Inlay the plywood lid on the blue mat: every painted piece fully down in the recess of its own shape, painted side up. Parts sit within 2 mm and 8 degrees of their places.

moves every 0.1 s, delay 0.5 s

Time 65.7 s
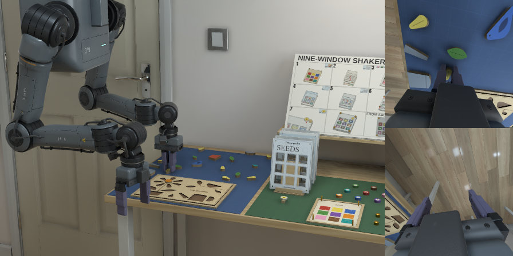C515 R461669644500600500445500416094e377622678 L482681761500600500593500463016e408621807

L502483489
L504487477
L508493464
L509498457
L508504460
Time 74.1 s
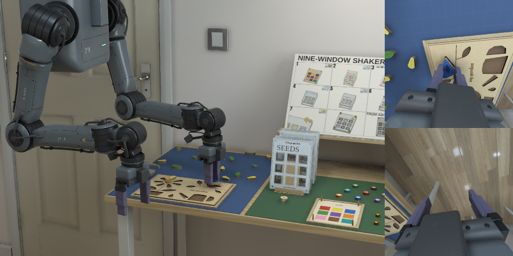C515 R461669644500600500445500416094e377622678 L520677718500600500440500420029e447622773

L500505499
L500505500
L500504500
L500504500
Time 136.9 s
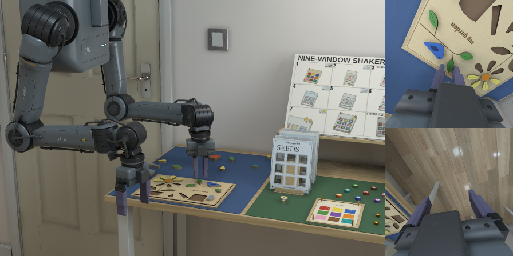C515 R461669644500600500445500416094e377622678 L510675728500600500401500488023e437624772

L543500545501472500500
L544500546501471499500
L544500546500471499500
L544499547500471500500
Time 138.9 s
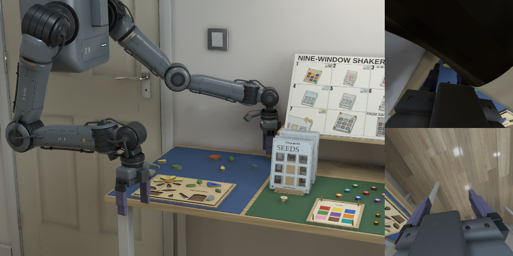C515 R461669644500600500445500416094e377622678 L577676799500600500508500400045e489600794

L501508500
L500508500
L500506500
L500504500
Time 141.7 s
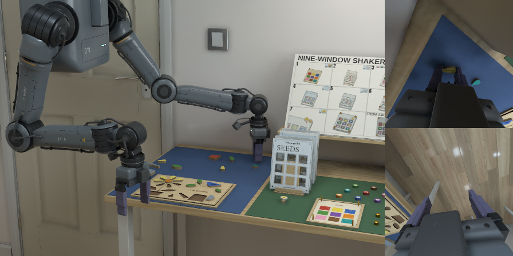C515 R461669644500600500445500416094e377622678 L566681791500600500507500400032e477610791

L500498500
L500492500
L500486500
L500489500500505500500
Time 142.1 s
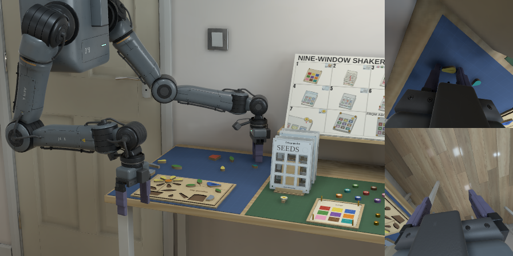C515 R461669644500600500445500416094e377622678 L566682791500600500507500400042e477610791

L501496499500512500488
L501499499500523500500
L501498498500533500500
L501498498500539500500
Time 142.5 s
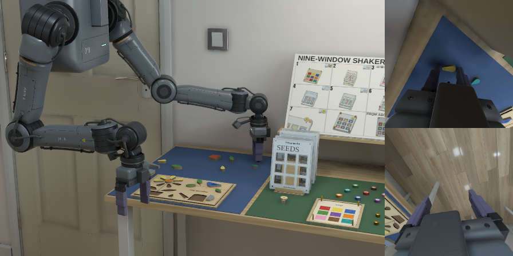C515 R461669644500600500445500416094e377622678 L566679791500600500507500400042e477611791

L502498497500543500500
L502499497500545500500
L502498497500544500500
L501498497500541500500
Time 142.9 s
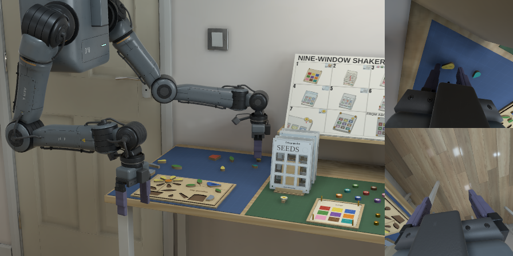C515 R461669644500600500445500416094e377622678 L566677791500600500474500403032e477610792

L501499498500536500500
L501499499500526501500
L500499499500516501500
L500500499499507500500
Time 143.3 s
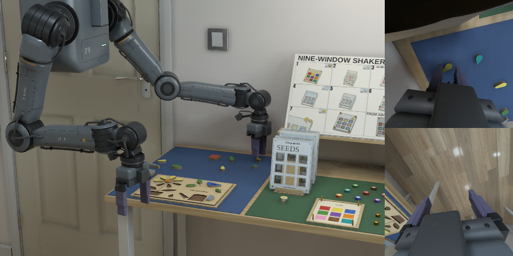C515 R461669644500600500445500416094e377622678 L567676790500600500425500434030e480608794

hold
L500500500500500500500
hold
hold
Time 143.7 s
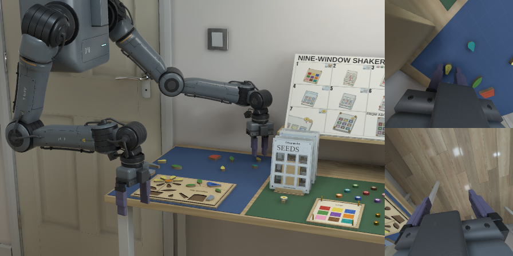C515 R461669644500600500445500416094e377622678 L567676789500600500403500476030e484605796

L500505500500498500500
L501511500500496500500
L500512501
L500510501
L500506500
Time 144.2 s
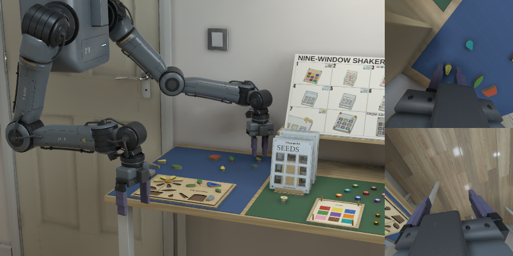C515 R461669644500600500445500416094e377622678 L567676789500600500402500480030e484604797

L500503500500500500470
L500501500
hold
hold
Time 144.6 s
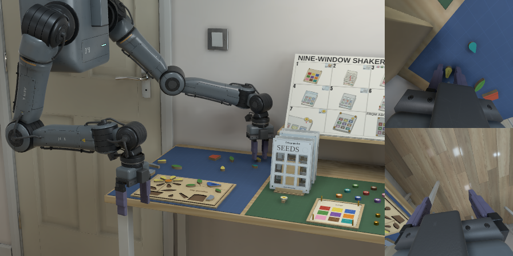C515 R461669644500600500445500416094e377622678 L568680789500600500403500477030e484604797

hold
hold
L500499500
L500491500
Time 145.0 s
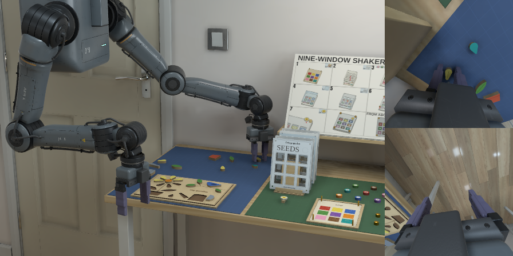C515 R461669644500600500445500416094e377622678 L568681789500600500403500477030e485603798

L499483499
L497485496500499500500
L492490492500497500500
L485493486500496500500
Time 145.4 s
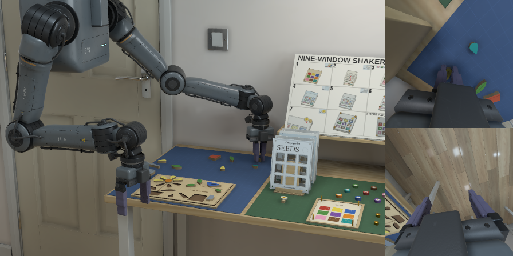C515 R461669644500600500445500416094e377622678 L568681789500600500403500477015e485603798

L477494480500494500500
L468495472500491500500
L461496466500489501500
L455498461500488501500
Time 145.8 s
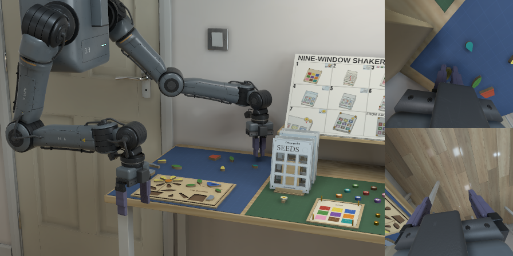C515 R461669644500600500445500416094e377622678 L567675788500600500403500476015e483605796

L451500458500487501500
L450501457500486500500
L450501456500486500500
L450501456500486501500e459507486
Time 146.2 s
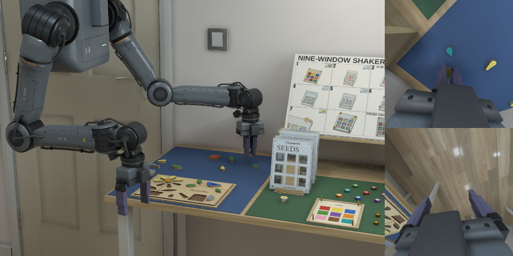C515 R461669644500600500445500416094e377622678 L553672775501600500407500463015e469616785

L451500456500486501500e462505490
L451500456500486500500e464504496
L451501457499487500500e467503502
L454503460499488501500
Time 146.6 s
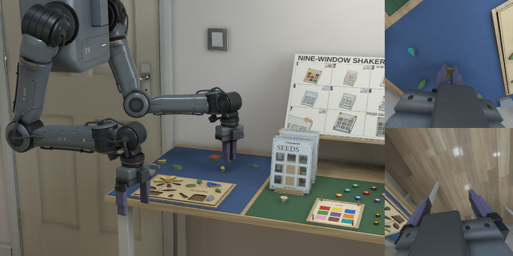C515 R461669644500600500445500416094e377622678 L531672757501600500417501444015e448623775

L459505464500489501500
L466506470500490500500
L473506477499492500500
L483507485499495501500
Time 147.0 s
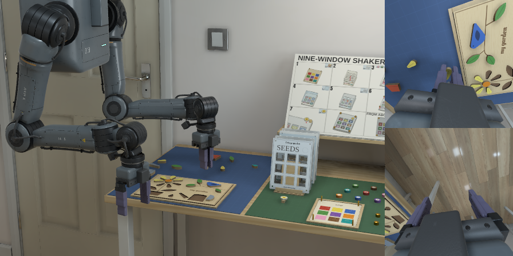C515 R461669644500600500445500416094e377622678 L510672737501600500430501428015e432624773

L490507491
L496506496500499500500
L498505499
L500503500
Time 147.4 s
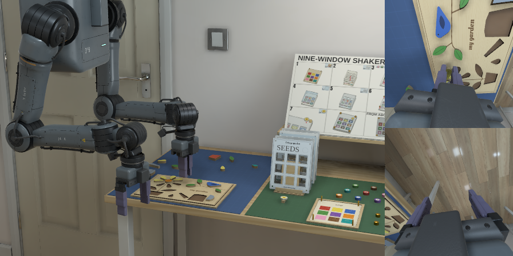C515 R461669644500600500445500416094e377622678 L495674724501600500442501418015e426625778

hold
hold
hold
L500502500
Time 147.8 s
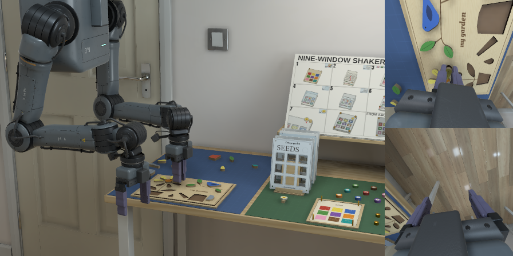C515 R461669644500600500445500416094e377622678 L492677721500600500444500417015e426625779

L501503500
L501504500
L500505500
L500505500
L500504500
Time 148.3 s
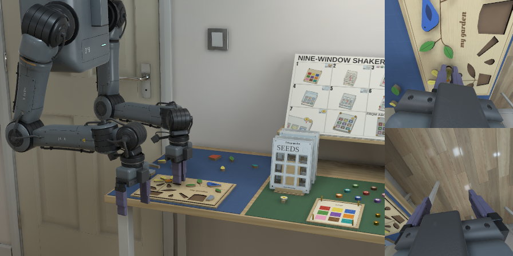C515 R461669644500600500445500416094e377622678 L492677721500600500444500417015e427625779

L501504500
hold
hold
L500500500
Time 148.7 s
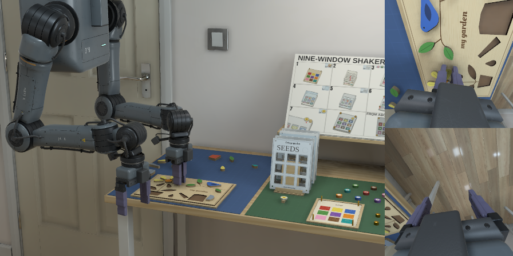C515 R461669644500600500445500416094e377622678 L492679721500600500444500417015e428625780

hold
hold
hold
L500500500500500500510
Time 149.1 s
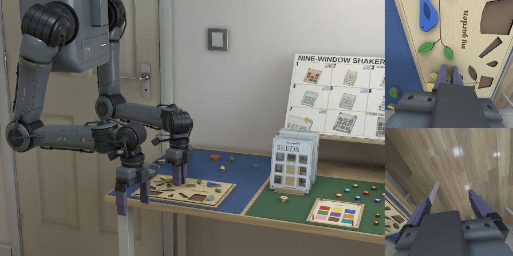C515 R461669644500600500445500416094e377622678 L492680721500600500444500417015e428625780

L500500500500500500507
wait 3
L500494500
L501487500
L504487502500502500500
L510491505500505500525
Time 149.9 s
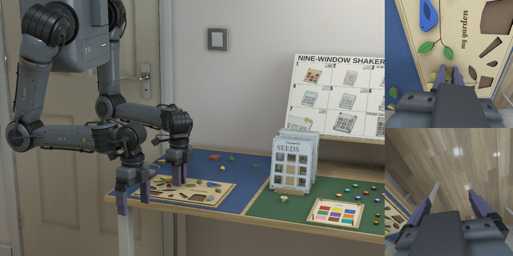C515 R461669644500600500445500416094e377622678 L492680721500600500444500417022e428625781

L520495512500510500500
L531496519500515500500
L542496527500521500500
L550497534500525500500
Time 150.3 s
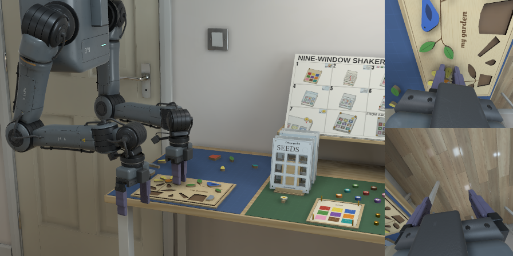C515 R461669644500600500445500416094e377622678 L492676721500600500444500417022e426625778

L550498541500529500500
L546499546500531499500
L537500550501531499500
L528500555501531500500
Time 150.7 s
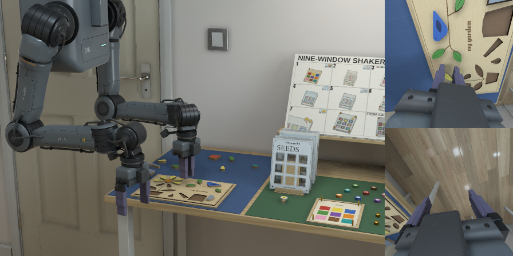C515 R461669644500600500445500416094e377622678 L500674726500600500433500426022e429625775

L518500559500531500500
L509500561500531499500
L500500563501531499500e501501507
L493500563501529500500e496502508
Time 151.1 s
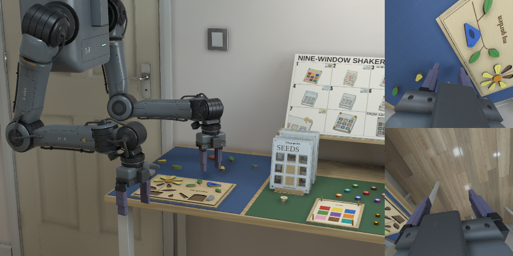C515 R461669644500600500445500416094e377622678 L521673744500600499408500461047e441623771

L490502556501525500500e494502508
L490502545501520500500e496502507
L493502531501514500500e497502506
L496501519500509500500e497501506
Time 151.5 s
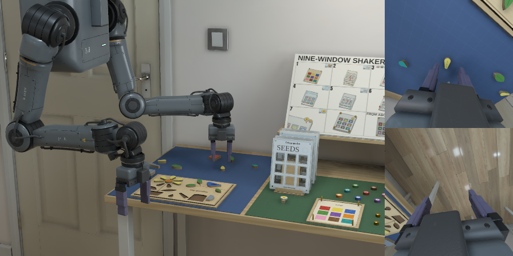C515 R461669644500600500445500416094e377622678 L530673773500600499401500513047e449622774

L498503510e497501506
L499504503
L500504500
hold
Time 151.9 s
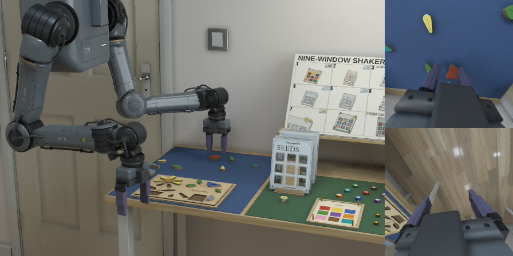C515 R461669644500600500445500416094e377622678 L526674794500600500410500544047e447623776

hold
hold
L500505500
L499511499500501500500
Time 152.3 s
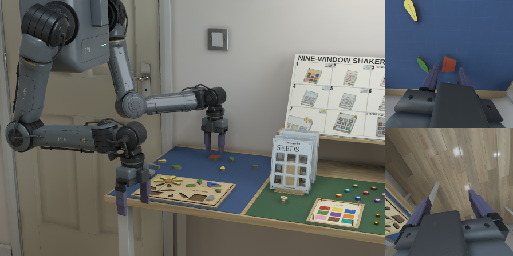C515 R461669644500600500445500416094e377622678 L525675799500600500414500551047e446623778

L499512500
L499510500
L500506500
L500503499500500500460
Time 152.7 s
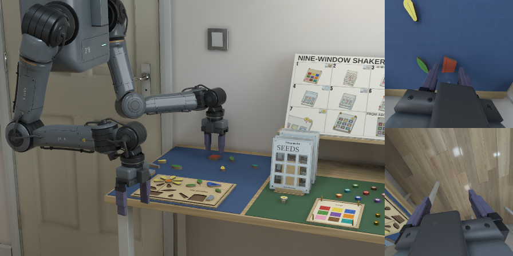C515 R461669644500600500445500416094e377622678 L525676799500600500414500551047e446623778

L501501500500500500460
L500500500500500500460
hold
L500500500
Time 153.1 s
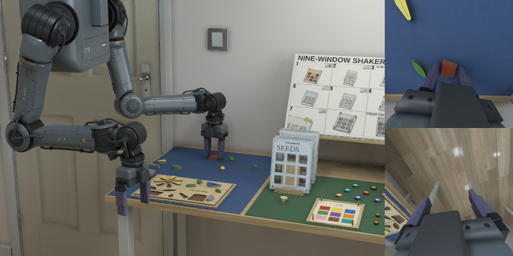C515 R461669644500600500445500416094e377622678 L524681799500600500414500551047e444624784

L500500500500500500464
L500498500
L500491500
L501484499
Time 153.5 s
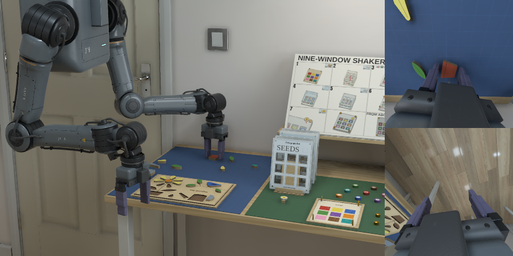C515 R461669644500600500445500416094e377622678 L525681799500600500414500551036e444624784

L501485495500498500500
L500490490500496500500
L500493481500492500500
L501494470500488500500
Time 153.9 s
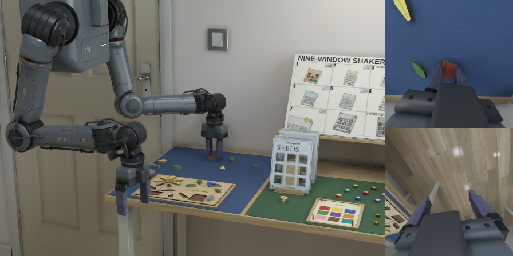C515 R461669644500600500445500416094e377622678 L524679799500600500414500551033e445624782

L501495459500483500500
L500496450500479500500
L497497442500475500500
L494498437500472500500
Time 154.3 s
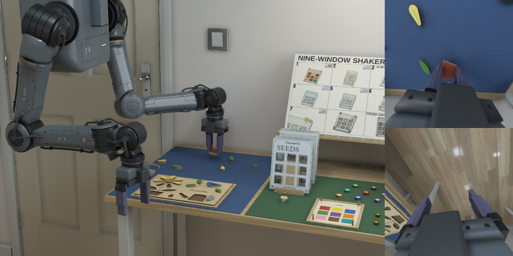C515 R461669644500600500445500416094e377622678 L525674794500600500411500545033e445623776

L488500436499471500500
L483500438499471500500
L476500441499470500500
L471500443500470500500
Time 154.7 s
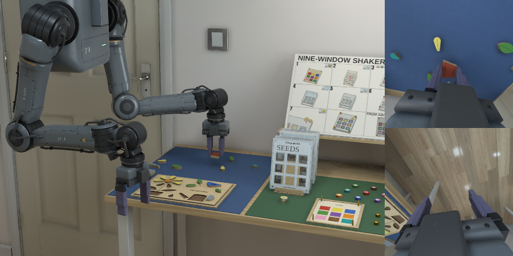C515 R461669644500600500445500416094e377622678 L525672773500600501401500516033e441624774

L463501445500471500500
L457501448499471500500
L450501451499470500500
L447501454499471500500
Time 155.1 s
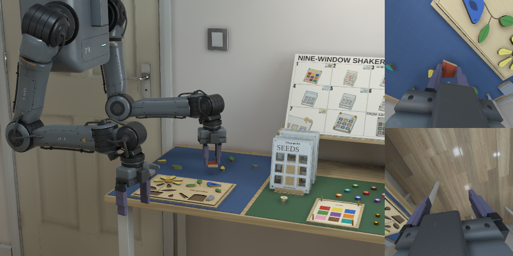C515 R461669644500600500445500416094e377622678 L518672745500600500404500471033e436624775

L448503460499474501500
L453504466499477501500
L461505473500481500500
L469506479500486500500
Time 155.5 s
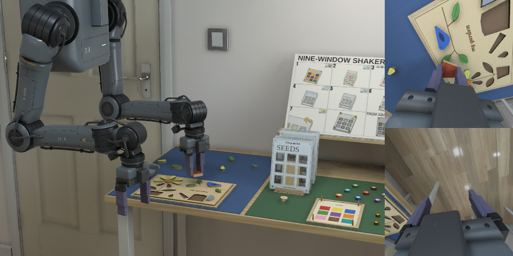C515 R461669644500600500445500416094e377622678 L499672722501600501427501432033e431625778

L479506486499491500500
L488505492499494500500
L495505497
L499505499
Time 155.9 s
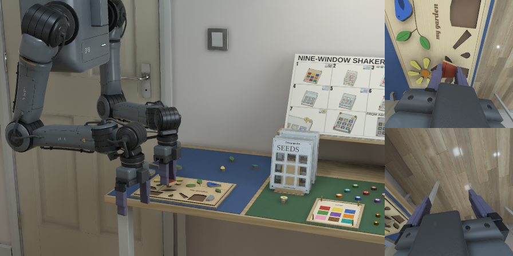C515 R461669644500600500445500416094e377622678 L479674706500600501455501411033e429625781

hold
hold
hold
L501502500
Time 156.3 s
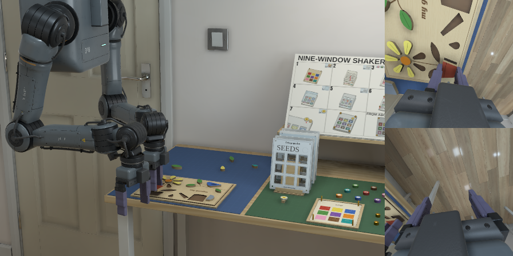C515 R461669644500600500445500416094e377622678 L472676702500600500464500407033e430625782

L501504499
L500504499
L500504500
L500505500
L500504500
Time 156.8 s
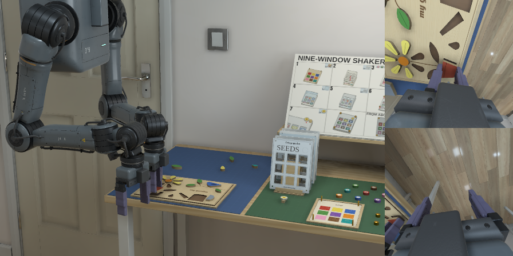C515 R461669644500600500445500416094e377622678 L472677702500600500464500407033e430625782

L500502500
hold
hold
L500501500500500500510
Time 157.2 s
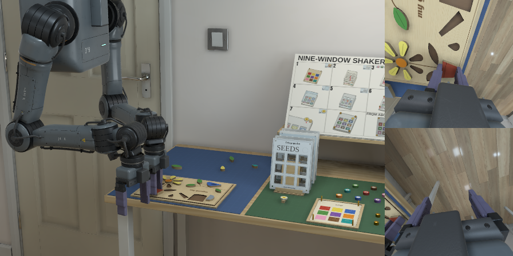C515 R461669644500600500445500416094e377622678 L473679702500600500464500407033e430625782

L500501500500500500506
hold
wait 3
L500496500
L500488500
